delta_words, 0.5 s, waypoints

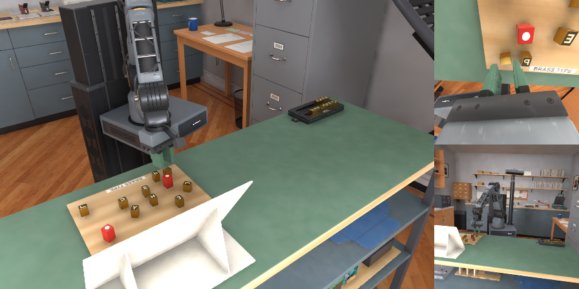R -157 529 801, 4 100 -3, -64 0 -76, 25. Base. Camera 1442, -1 51 86, 100 2 0

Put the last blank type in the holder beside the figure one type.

R down 20 near 1 close 25 B500500500
